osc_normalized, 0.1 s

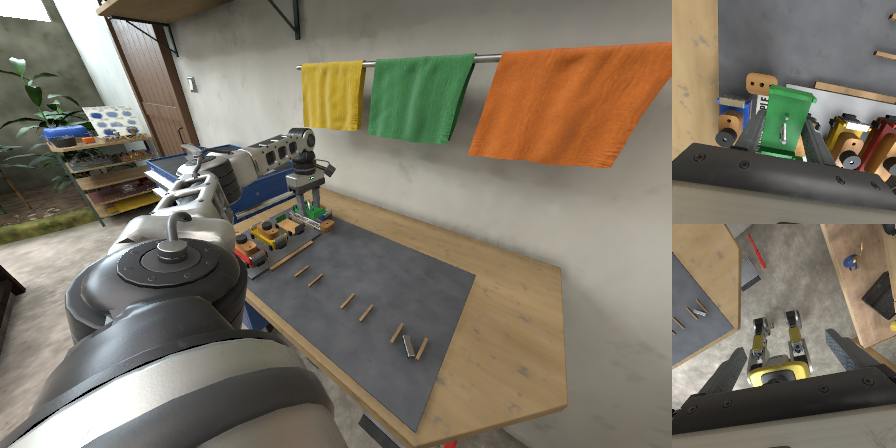R 280 -100 282, 0 0 -100, 0 -100 0, 110. L 372 640 88, 2 -6 -100, -97 -26 0, 49. Base. Head 56 32. Camera 90 74 430, 47 70 -54, 83 -56 0

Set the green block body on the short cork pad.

[0.000, 0.000, 0.000, 0.000, 0.000, 0.000, -1.00, -0.101, 0.072, -0.013, 0.000, 0.000, 0.000, 0.25, 0.000, 0.000, 0.000, 0.000, 0.000]
